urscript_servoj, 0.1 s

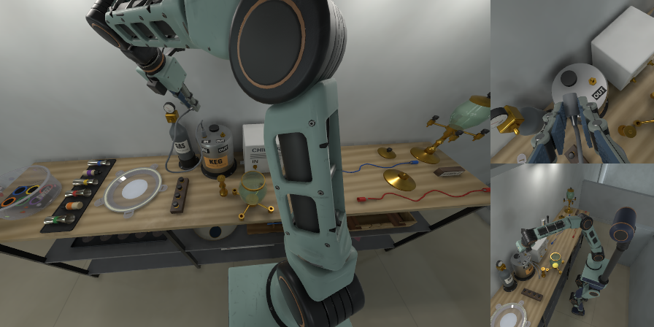R joints -17 24 34 76 -45 78 85, 557 268 403, 48 -23 -85, -49 -87 -4, 20. Torso joints 400. Base. Head -5 47. Camera 0 129 685, 68 -6 -73, -9 -100 0
servoj([-0.2990, 0.4185, 0.5898, 1.3190, -0.7882, 1.3534, 1.4897])
rq_move(219)
set_torso([0.400])
set_base([0.000, 0.000, 0.0000])
set_head([-0.0854, 0.8212])

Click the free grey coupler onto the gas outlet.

servoj([-0.3287, 0.4538, 0.6060, 1.3742, -0.8292, 1.2349, 1.4425])
rq_move(255)
